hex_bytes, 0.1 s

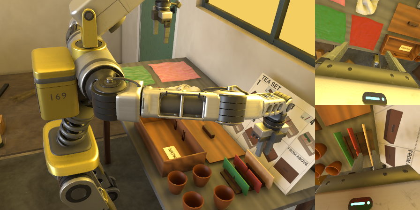R 423 682 803, -1 100 0, 94 1 35, 26. L 43 451 1295, 0 100 0, 37 0 -93, 110. Base. Camera 803, 4 53 84, 100 -7 0

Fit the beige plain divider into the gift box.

7F580283D800800800C32800800800800800800000800800800
